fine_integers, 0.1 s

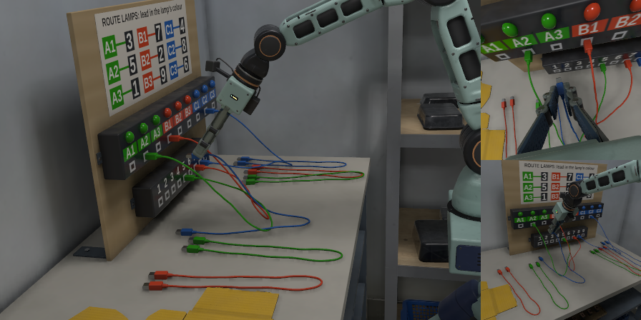R 634 128 199, 58 10 -81, 17 -99 0, 14. Base. Camera 145 1249 570, 32 -89 -32, -95 -31 -7
63427,12831,19870,-29296,-2533,-9530,1401,0,0,0

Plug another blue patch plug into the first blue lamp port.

62879,12233,24883,-29368,-2272,-9544,21,9,1,0
